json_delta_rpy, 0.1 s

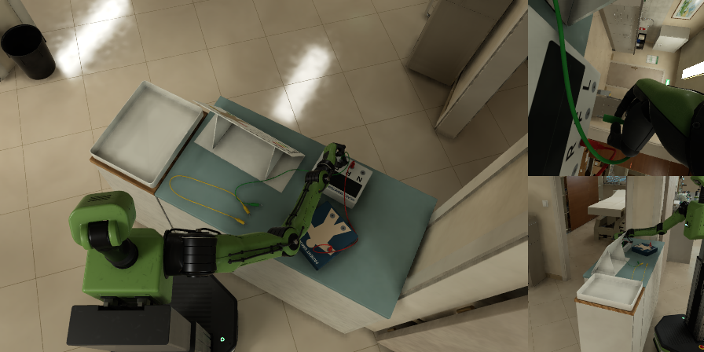R 551 -674 945, 23 -85 -48, 97 24 5, 1, tips 17 34 106, 19 57 108, 6 44 65, -10 43 57. Base. Camera -209 -299 2526, 39 -3 -92, -1 -100 3

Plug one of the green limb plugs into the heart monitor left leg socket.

{"arm": {"position": {"x": 0.0, "y": -0.5, "z": -3.6}, "rotation": {"roll": -0.1, "pitch": -0.2, "yaw": 0.5}}}
